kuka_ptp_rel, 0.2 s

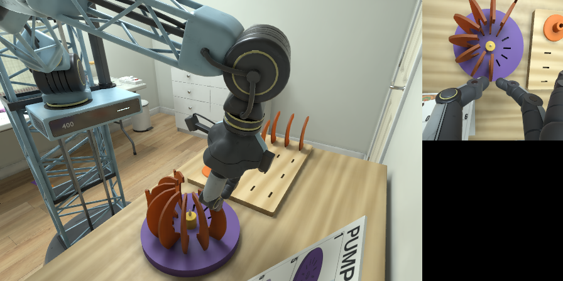R joints 30 58 57 77 -40 82 -70, 788 13 154, -25 4 -97, -12 99 8, 12, tips 0 -19 175, 30 122 159, 0 16 177, -30 123 158. Torso joints 506. Camera 1031 -282 475, -60 66 -46, 74 67 -1

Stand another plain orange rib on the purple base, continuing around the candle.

PTP_REL {A1 -0.87, A2 -1.44, A3 -0.10, A4 -0.08, A5 1.91, A6 0.59, A7 3.56}
GRIP(12.1)
SET_index({index_x 0.0, index_y 1.0, index_z -0.4})
